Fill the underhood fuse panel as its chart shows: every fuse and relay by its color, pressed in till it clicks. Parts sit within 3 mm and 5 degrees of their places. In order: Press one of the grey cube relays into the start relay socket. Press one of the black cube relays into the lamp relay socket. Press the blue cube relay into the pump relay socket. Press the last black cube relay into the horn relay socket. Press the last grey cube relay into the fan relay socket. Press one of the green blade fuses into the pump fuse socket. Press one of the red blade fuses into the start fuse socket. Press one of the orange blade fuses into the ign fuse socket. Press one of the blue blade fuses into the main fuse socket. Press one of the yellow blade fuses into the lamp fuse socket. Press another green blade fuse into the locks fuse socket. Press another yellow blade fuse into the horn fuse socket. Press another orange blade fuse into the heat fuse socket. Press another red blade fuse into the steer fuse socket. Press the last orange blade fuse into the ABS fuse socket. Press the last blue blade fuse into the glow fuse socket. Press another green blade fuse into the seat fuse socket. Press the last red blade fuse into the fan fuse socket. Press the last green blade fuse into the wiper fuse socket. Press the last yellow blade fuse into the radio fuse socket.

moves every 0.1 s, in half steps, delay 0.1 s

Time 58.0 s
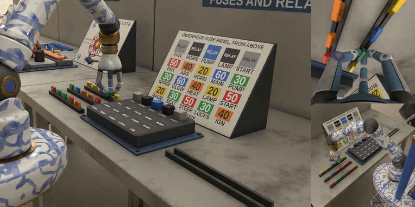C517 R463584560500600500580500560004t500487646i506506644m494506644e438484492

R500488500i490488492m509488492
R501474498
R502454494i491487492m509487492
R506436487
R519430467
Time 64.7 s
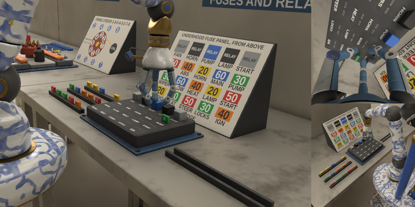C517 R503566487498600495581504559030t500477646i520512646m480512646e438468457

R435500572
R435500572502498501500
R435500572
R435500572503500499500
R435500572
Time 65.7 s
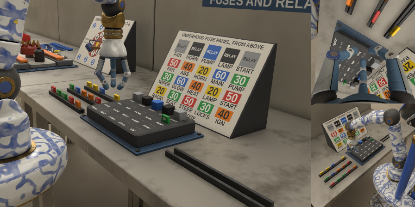C517 R467567526500600498580502560030t500477646i520512646m480512646e429467465

R439514565
R453524553
R471532533503500499500
R484528516
R494522506
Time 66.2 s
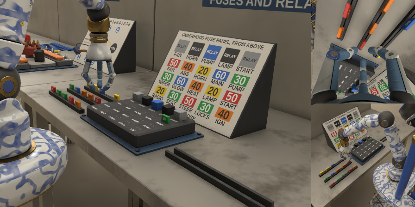C517 R457573537500600499580501560030t500477646i520512646m480512646e430470472

R500512500
hold
R501500498
hold
hold
R500510500
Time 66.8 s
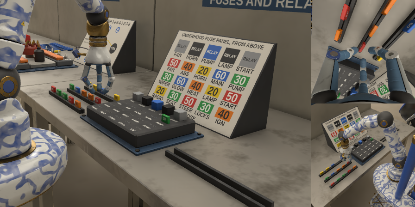C517 R457575537500600499580500560030t500477646i520512646m480512646e430470473

R500522500
R500532500
R500534500503500499500t500502500i498499500m502499500
R500528500t500508500i494496500m507496500
R499522497500500500500t500512500i490494500m510494500
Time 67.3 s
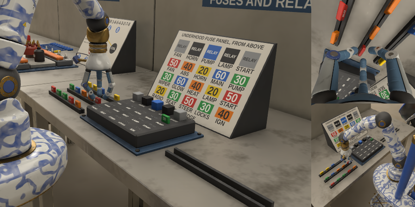C517 R457582537500600500580500560028t500478646i519511646m481511646e432472475

R500512500t500508500i493495500m507495500
R500506500t500504498i494496497m506496497
Rt500509494i488493492m512492492
Rt500516491i482489487m519488487
Ri484489488m517489488
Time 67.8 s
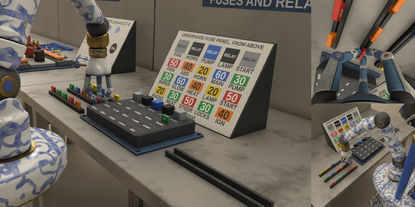C517 R457584537500600500580500560007t500486646i508507644m492506644e433472476

Rt500516492i488490492m513490491
Rm511489491
Rt500516491i489489492
R500498500
R500488500
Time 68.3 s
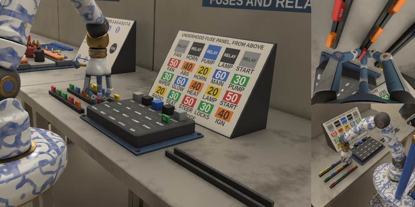C517 R457584537500600500580500560004t500487646i506506643m494506643e433472476

R501474498
R503452495
R509436487i490488492m510488491
R524432463
R541438439499500502500
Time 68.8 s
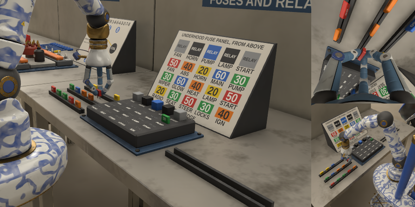C517 R458573535500600500580500560004t500487646i506506643m494506643e429469469

R554456423
R561474413
R563490410496500502500i491487492m510487492
R564496408
R564500408
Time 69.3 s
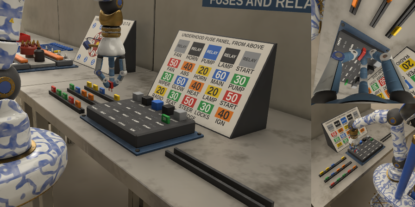C517 R473564513499600500580501560004t500487646i506506643m494506643e427465457

R564500408497502501500t500516492i487490491m513490490
R564500408
R563500410497500501500
R561500409497500501500
R562500411497500501500
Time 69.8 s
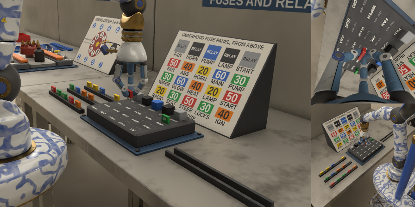C517 R492564486498600499580503559004t500487646i506506643m494506644e429465453

R560504415497500501500
R555510421497500501500
R540518440497500501500
R526524462497500501500
R512520482
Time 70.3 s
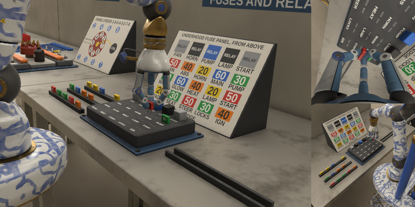C517 R504567469496600498580504559004t500487646i506506643m494506644e437467452

R504516493
hold
R500504500
hold
hold
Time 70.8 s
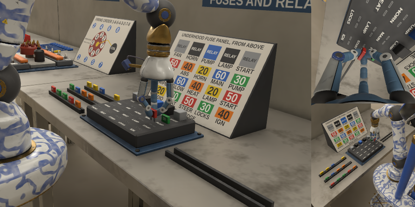C517 R505570468496600497580505559004t500487646i506506643m494506644e438467452

hold
R500506500
R500512500
R501514498
R500514500
R500514500
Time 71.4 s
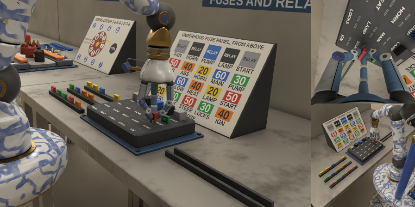C517 R505573467496600497580505559004t500487646i506506643m494506644e440468453

R500512500
R500508500
hold
hold
R500510500t500518489i484488487m516488487
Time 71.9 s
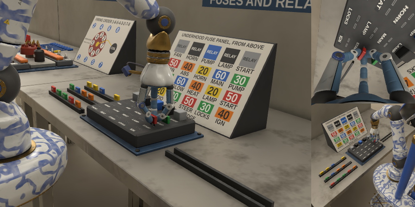C517 R505574468497600497580505559004t500487646i506506643m494506644e440468453

R500518500t500521487i480486483m520486483
R500522500t500522486m520486482
R500524500i479485482m521485481
R500520500t500522487
R500510500
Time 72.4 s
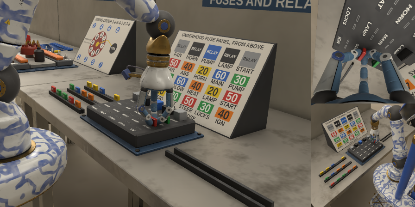C517 R505577468497600497580505559003t500488645i505506643m495506643e442469454

R500504500
R500498500
R500496500
hold
hold
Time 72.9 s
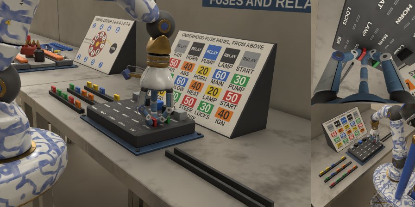C517 R505577468496600497580505559003t500487645i505506643m495506643e441469454

Rt500519489i482486485m518486485
R500500500t500508495i494493494m506493494
Rt500494500i509502502m491502502
Rt500490502i515505504m485506504
Rt500489502i515506504m484506504
Ri511505503
R500498500t500498500i507503502m493503502
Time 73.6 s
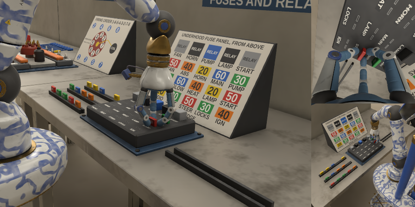C517 R505576468497600497580505559027t500477647i517510646m482511646e441469454

R500492500i506502501m495502501
R500476500i504502501
R495462504i500501500m501500500
R476456522i498499500
R454462544500500500500
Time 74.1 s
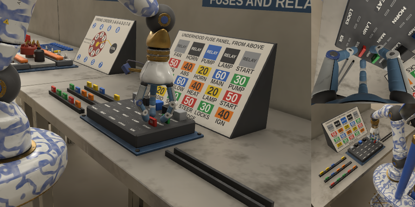C517 R503569469497600497580505559034t500476647i522513647m478513647e436467452

R438476557i498499500
R431490564m501499500
R428498568503500499500
R428500568
R427500566
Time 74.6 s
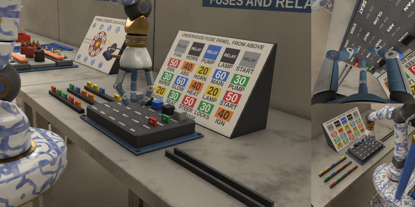C517 R487566485498600497580503559032t500476647i520512647m479512647e425464451

R428500568
R428500568
R428500568503500499500
R428500568
R428500568
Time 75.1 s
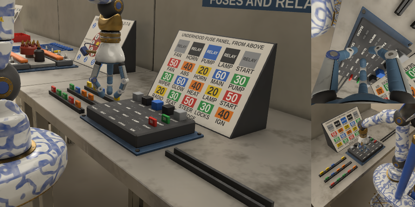C517 R467566503499600498581502559031t500476647i520512647m480512647e420463451

R428500568502498501500
R429502566503498499500
R429508566
R433516564
R448526549
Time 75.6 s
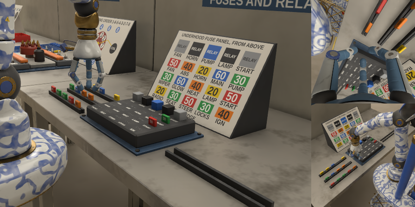C517 R446568522500600499580501560031t500476647i520512647m480512647e420464457

R467532531503500499500
R484528513
R495520504
R499512502
hold
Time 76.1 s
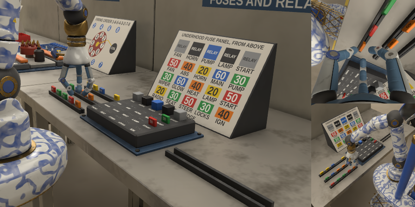C517 R441575526500600499580500560031t500476647i520512647m480512647e422466462

hold
hold
hold
R501510498
R501522498
R500532500
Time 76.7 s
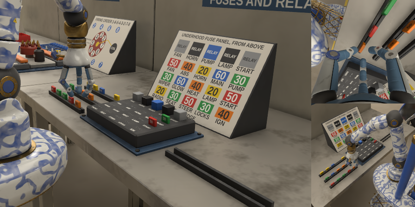C517 R441576526500600500580500560031t500476647i520512647m480512647e423466463

R500534500t500503500i497498500m503498500
R500528500t500508500i492495500m508496500
R500522500t500512500i489494500m511494500
R500512500t500505500i497498499m503498499
R500506500t500506498i492495496m508495496
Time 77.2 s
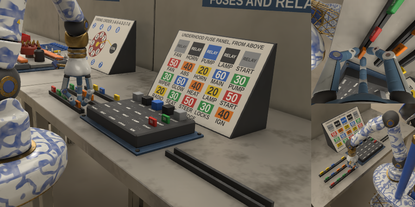C517 R441584526500600500580501560014t500485647i513508647m487508647e425467467

Rt500511494i486491491m515491491
Rt500517490i479488486m521487486
Ri484489489m516489489
Rt500516491i485489489m515489489
hold
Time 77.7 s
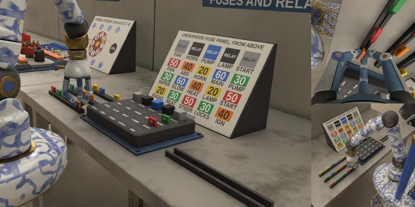C517 R441584526500600500580500560004t500486646i506506643m494506644e426467467

hold
R500488500
R501472498
R503452495
R511438488
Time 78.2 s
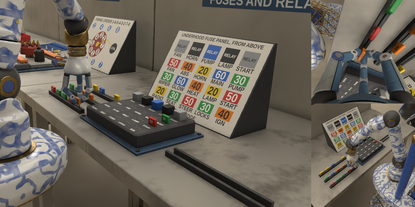C517 R442577525500600500580500560004t500486646i506506643m494506644e423466464

R528432466
R548436443
R561456427499500502500
R569476419
R571490415496502502500
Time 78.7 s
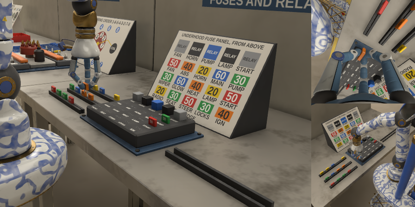C517 R454565511499600501580500560004t500486646i506506643m494506644e417463450

R572496414
R572500414497500501500
R573502412497500501500
R573502412
R573500412497500501500
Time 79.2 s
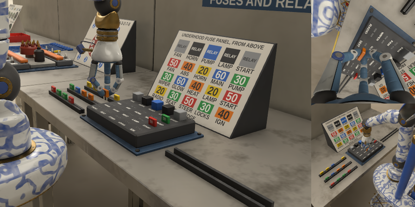C517 R474564488497600499580502559004t500486646i506506643m494506644e417463446

R572500414
R572502414497500501500
R570506417
R563510424496500499500
R548518443
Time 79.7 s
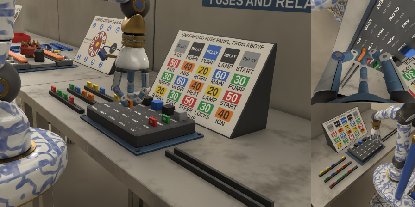C517 R492565466496600498580504559004t500486646i506506643m494506644e425464447

R532526463497500501500
R515524481
R506516494
R501508498
R500504500
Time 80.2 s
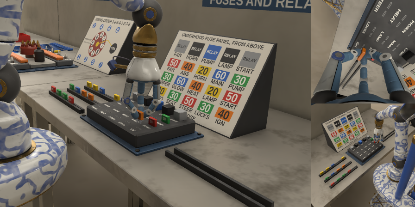C517 R496570461496600497580505559004t500486646i506506643m494506644e431465449

hold
R500500500
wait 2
R500508500
R500516500
R500516500
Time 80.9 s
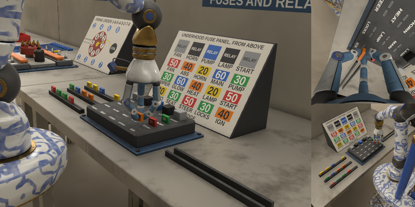C517 R496572461496600497580505559004t500486646i506506643m494506644e432465449

R500512500
R500512500
R500512500
R500508500
hold
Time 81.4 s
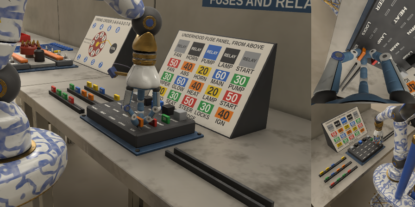C517 R496575461496600497580505559004t500487645i506506643m494506644e433466450

hold
R500510500t500518490i482487487m517487487
R500518500t500522487i478485482m522484482
R500522500t500523486i478484481m522484481
R498526499i478485481m523484480
hold
